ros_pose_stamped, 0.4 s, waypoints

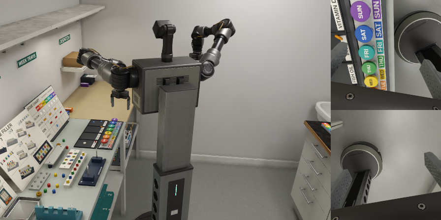R 484 -446 1288, 0 0 -100, 0 -100 0, 110. L 440 158 1073, 0 0 -100, -68 -73 0, 110. Base. Camera -1455 694 1932, 83 -39 -41, -40 -91 5
right_pose: {position: {x: 0.4843, y: -0.4463, z: 1.2875}, orientation: {x: -1.000, y: 0.000, z: 0.000, w: 0.000}}
right_gripper: {position: 0.1100}
left_pose: {position: {x: 0.4397, y: 0.1582, z: 1.0725}, orientation: {x: -0.930, y: 0.367, z: 0.000, w: 0.000}}
left_gripper: {position: 0.1100}
base: {forward: 0.0000, left: 0.0000, turn_left: 0.000}

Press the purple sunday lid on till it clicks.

finished: true
